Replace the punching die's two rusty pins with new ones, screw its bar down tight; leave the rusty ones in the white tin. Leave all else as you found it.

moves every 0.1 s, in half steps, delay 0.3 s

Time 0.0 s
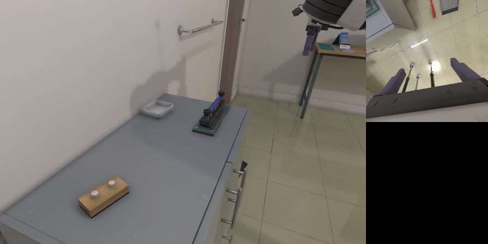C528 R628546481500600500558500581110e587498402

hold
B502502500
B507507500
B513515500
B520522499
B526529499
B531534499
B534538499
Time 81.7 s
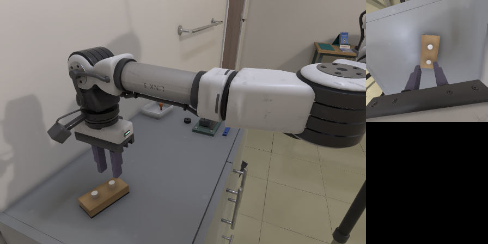C528 R463589348501600500409501541030e546528314

R498548510
R498554508
R499542504
R502524502
hold
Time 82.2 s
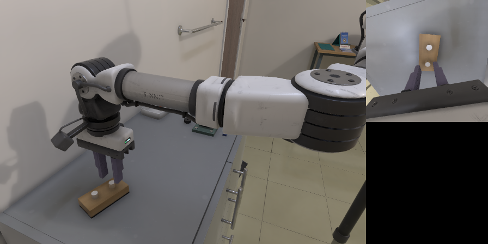C528 R463595350501600500409501541030e546530315

hold
hold
R500500498500500500470
hold
R500500500
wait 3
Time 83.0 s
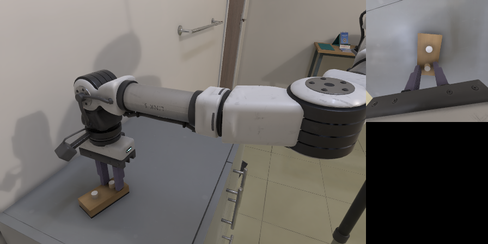C528 R463599350501600500409501541028e546533316

R500492500
R500480500
R500464500
R500454500
R503440505
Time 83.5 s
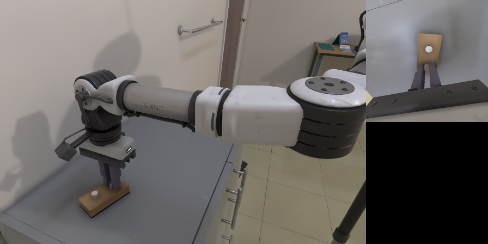C528 R463598350501600500409501541012e546532315

R511422515
R527422538e503470495
R548444567
R563472592
R575490605
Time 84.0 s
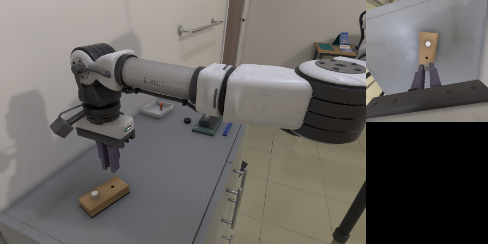C528 R463585351501600500409500541012e546526315

R579500612
R579502612
R579502614
R579502612e473506531
R579502612e469508543
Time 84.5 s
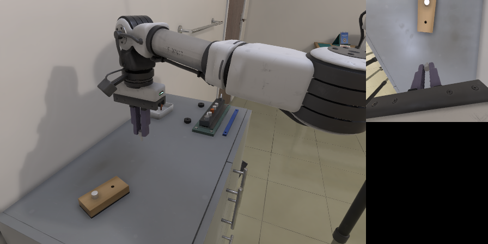C528 R479577374500600500409500541012e546523314

R577502612e463504550
R577500612e461502561
R579500612
R579500612
R578502610
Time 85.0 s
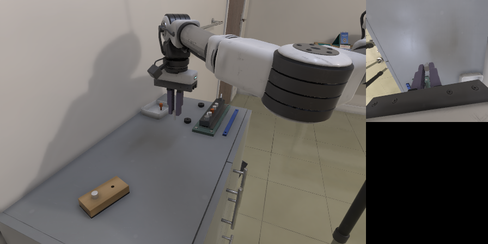C528 R501577407500600500409500541012e537524326

R577500612
R579500612e465502603
R579500612500500500500e471502612
R578500610e477504614
R571510602e486502609
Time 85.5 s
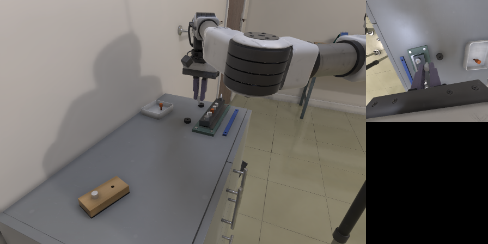C528 R520577433500600500409500541012e529523344

R562526588
R543538560
R521546529
R505538507
hold
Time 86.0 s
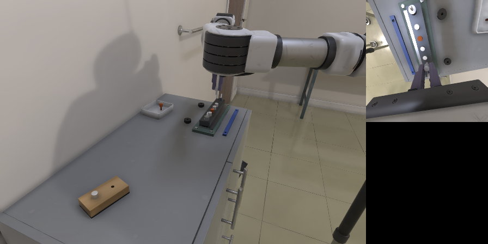C528 R540580462500600499409500541012e523524375

R500504500
hold
hold
R500514500
R500526498
R500530498
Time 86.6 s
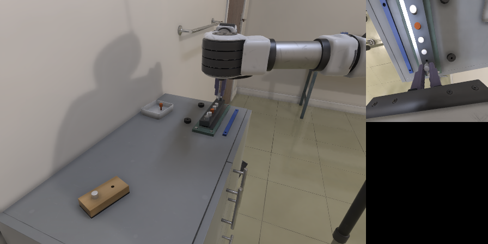C528 R542587465500600500409500541012e523527376

R498526500
R498524500
R500522500
R500514500
hold
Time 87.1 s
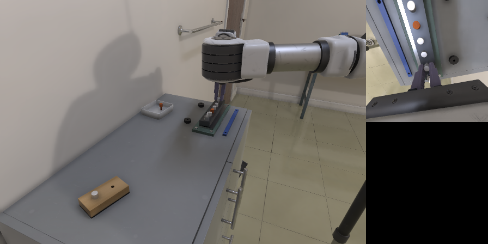C528 R542592464500600500409500541012e523529376

hold
R500504500500500500518
hold
hold
hold
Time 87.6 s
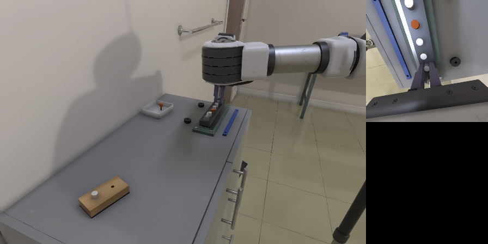C528 R542595464500600500409500541012e524531376

hold
hold
R500488500
R500470500
R493458486
R483458464
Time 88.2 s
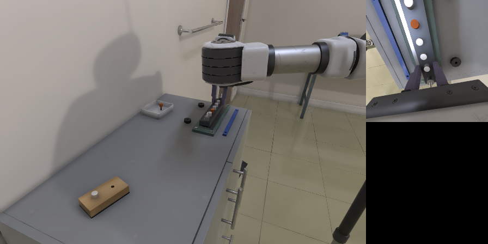C528 R542595464500600500409500541030e524531376

R470472435e502494429
R461490412
R462512415
R474530439
R486538469
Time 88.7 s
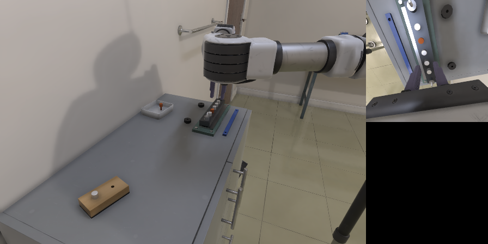C528 R536586452500600500409500541030e524527362

R494538489
R498528498
hold
hold
hold
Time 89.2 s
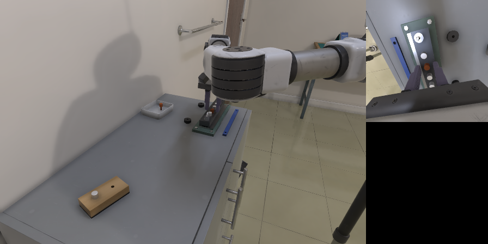C528 R532595444500600500409500541030e526531353

R500500500500500500470
hold
hold
hold
hold
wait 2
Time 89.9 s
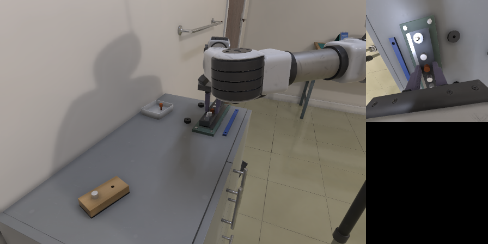C528 R532595444500600500409500541014e526531353

hold
R500486502
R500472502
R500462500
R496458501
R481446504
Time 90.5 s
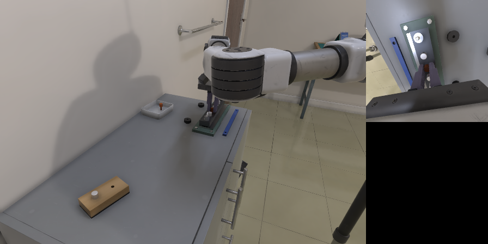C528 R532593444500600500409500541012e526531354

R459440510
R427456520
R399478526
R382492529
R376498530e492504547
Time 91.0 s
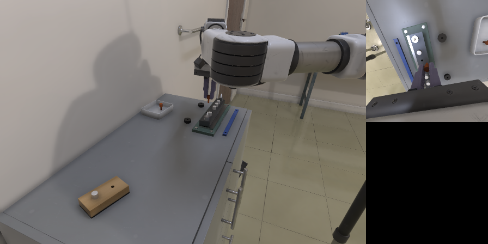C528 R524580446500600500409500541012e525523355

R371500531
R376504530
R391518525
R412536521
R446548514
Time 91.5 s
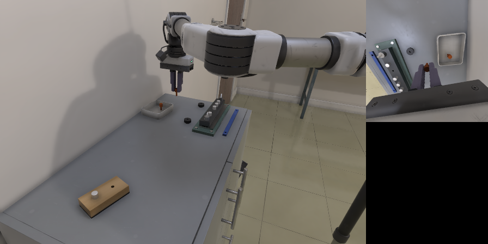C528 R492579453501600499409502541012e523522369

R474548505
R492530500
R498512500
hold
hold
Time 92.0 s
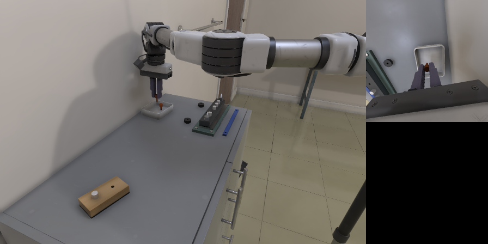C528 R479589456501600499409501541012e523526377

R500526500
R500550500
R500558502
R500546502
R500526500
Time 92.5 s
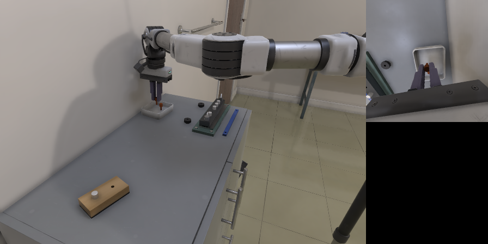C528 R480593456500600499409501541012e523527377

hold
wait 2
R500498500500500500518
hold
R500500500
hold
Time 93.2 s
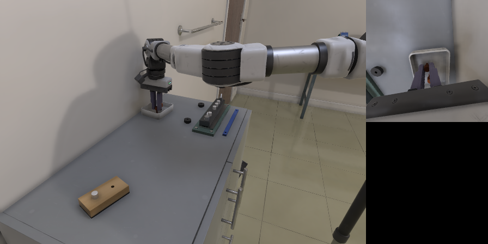C528 R480600456500600499409501541012e524532378

hold
hold
R500490500
R500470500
R498450489
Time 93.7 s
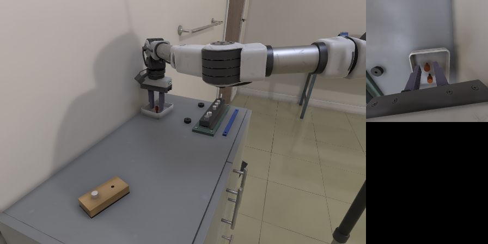C528 R480600456500600499409501541030e524532378

R493436472
R485440442
R480460408
R475482383
R473494374e514502401
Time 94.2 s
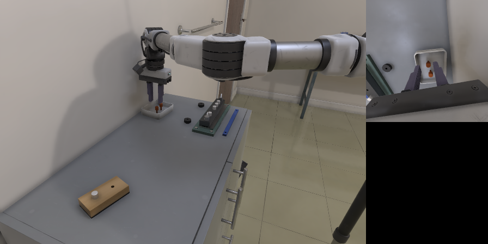C528 R479590452500600499409500541030e523527375

R473498374e519506406
R473500372
R471498372
R471502372
R471500374
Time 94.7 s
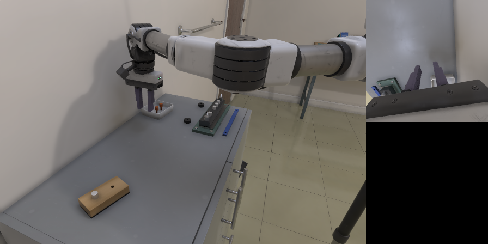C528 R471585418500600500409500541030e527525347

R471500374
R471500372
R473500372
R473500372
R471500374
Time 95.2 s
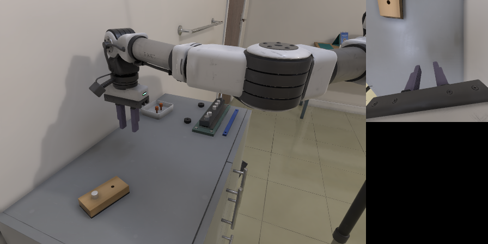C528 R465586388500600500409500541030e534525332

R470500376
R474502378
R478510398
R485518432
R491520465
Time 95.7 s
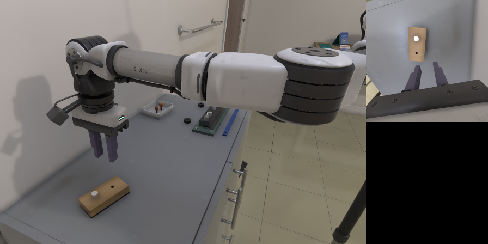C528 R458586355501600500409501541030e541524321

R497510487
hold
R500500500
hold
R500514500
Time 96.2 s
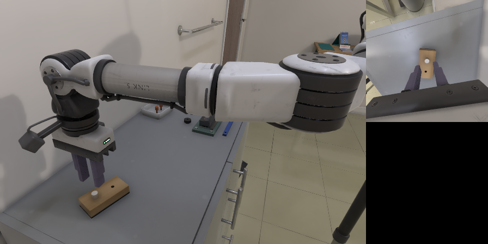C528 R455589342501600500409501541030e542526319

R502536502
R502550500
R500550500
R498534500
R500516500
R500502500
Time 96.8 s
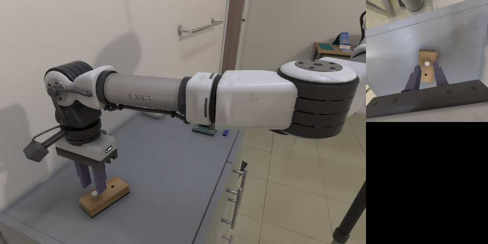C528 R456595342501600500409501541030e542529319

hold
hold
R500500500500500500470
hold
hold
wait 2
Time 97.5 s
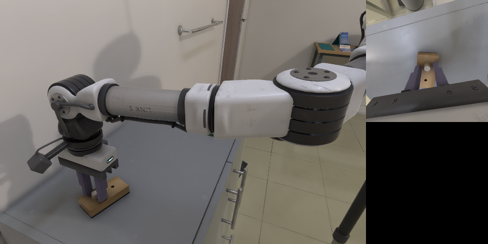C528 R456600342501600500409501541030e542531319

hold
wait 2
R500492500
R500478500
R500464500
R500454500
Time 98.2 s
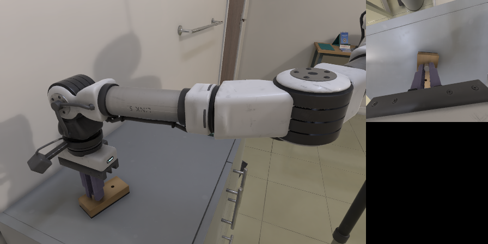C528 R456600342501600500409501541012e542531319

R505438507e501476496
R513418517
R531422539
R553446568
R571476592
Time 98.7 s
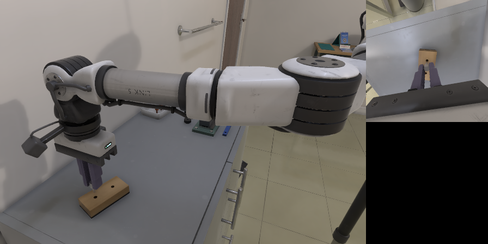C528 R456587343501600500409501541012e543524318

R581492604
R584500609
R585502611e498510502
R585502613e492506509
R585502613e484502519
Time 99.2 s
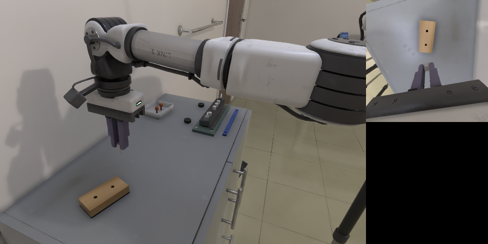C528 R472577363500600499409500541012e547520313

R585504611e478500526
R585500611e473502533
R585500611e466504544
R585502611
R584502611
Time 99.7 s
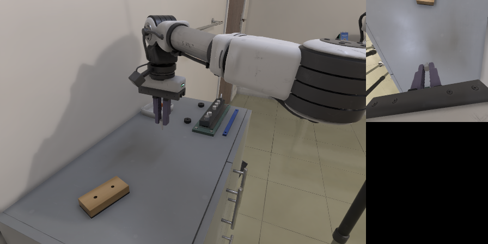C528 R493577393500600500409500541012e543521318

R584500609
R584500609
R586500609
R579510602
R566526587e472514586
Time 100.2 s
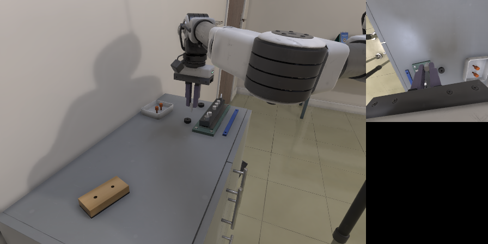C528 R515577422500600500409500541012e532520335

R547540561e482528560
R523548529
R506538509
R500520500
hold
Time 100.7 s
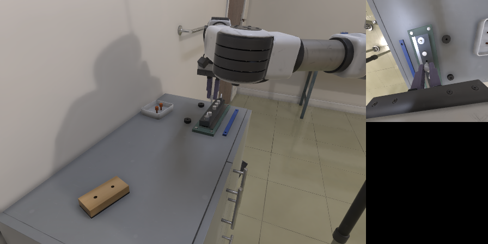C528 R532583443500600500409500541012e526524354

hold
hold
R500514500
R500526500
R500530500
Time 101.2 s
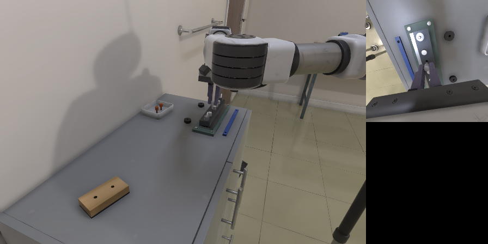C528 R532587444500600500409500541012e526525353

R500526500
R500526500
R500524500
hold
hold
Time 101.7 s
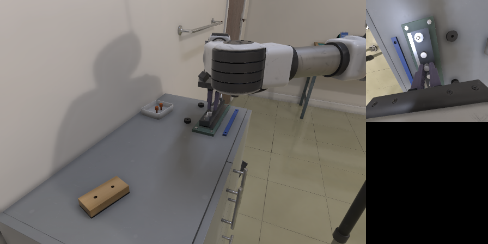C528 R533594444500600500409500541012e526528354

hold
R498502500500500500518
hold
hold
hold
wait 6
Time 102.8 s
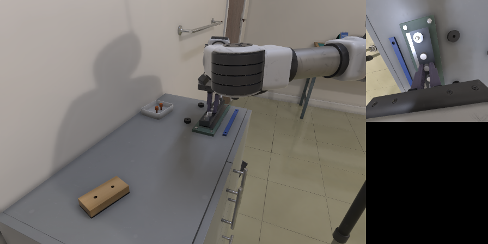C528 R532595444500600500409500541018e526529354

R500496500
R502480500
R504462499
R518452500
R539452498
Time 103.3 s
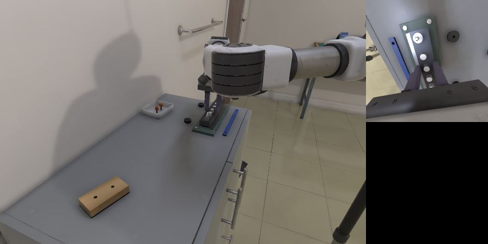C528 R532594444500600500409500541030e526529354

R568468498
R586488497
R578508498
R553516499
R527512499e498512508
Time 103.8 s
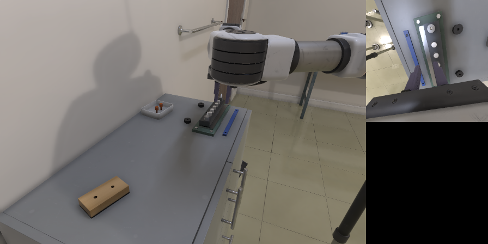C528 R543584443500600501409500541030e526523354

hold
hold
hold
R498526500
R498550502
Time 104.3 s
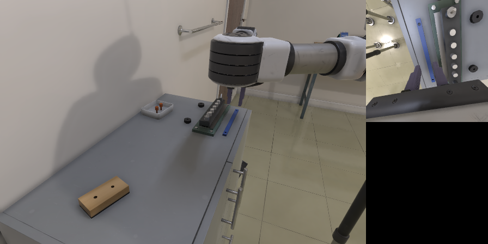C528 R552586443500600500409500541030e525525357

R498568502
R498572500
R498564500
R500546500
R500524500
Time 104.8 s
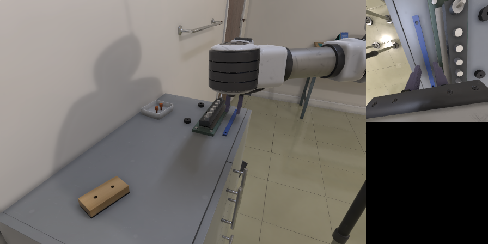C528 R552599443500600500409500541030e525531357

hold
hold
hold
R500500500500500500470
hold
hold
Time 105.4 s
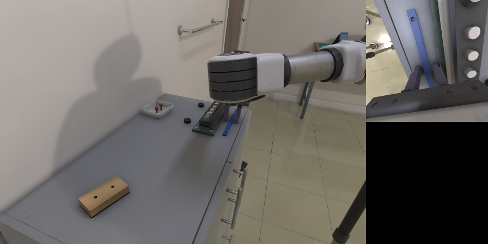C528 R552605443500600500409500541030e525534357

hold
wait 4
R500486500
R500464500
R500436500
R500414500e498462498
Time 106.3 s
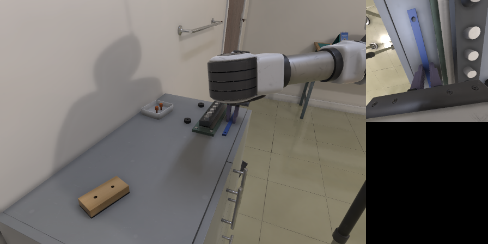C528 R552605443500600500409500541014e525534357

R491408504e498460500
R473416513
R446442526
R423476537
R426508534
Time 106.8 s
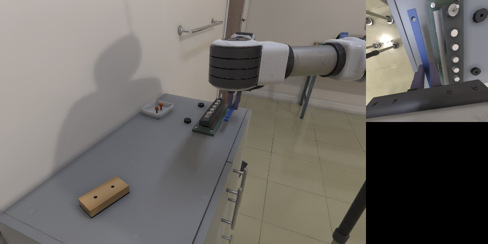C528 R551588444500600501409500541013e525526357

R455528521
R482528509
R496516501
hold
hold
